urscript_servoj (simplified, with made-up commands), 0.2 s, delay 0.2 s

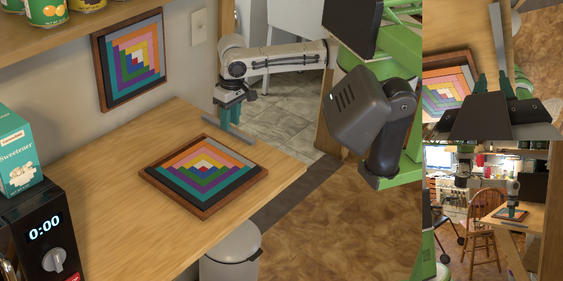R joints 132 81 -99 116 79 -85 48, 410 -478 1054, 2 1 -100, -89 -45 -2, 30. Torso joints 574. Base. Camera 878 679 1921, -27 -75 -60, -94 34 0
servoj([2.2966, 1.4150, -1.7311, 2.0188, 1.3710, -1.4798, 0.8461])
rq_move(175)
set_torso([0.574])
set_base([0.000, 0.000, 0.0000])

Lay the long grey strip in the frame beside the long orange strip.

servoj([2.2671, 1.4116, -1.7296, 1.8993, 1.3697, -1.4720, 0.7555])
set_base([0.000, 0.000, -0.0001])
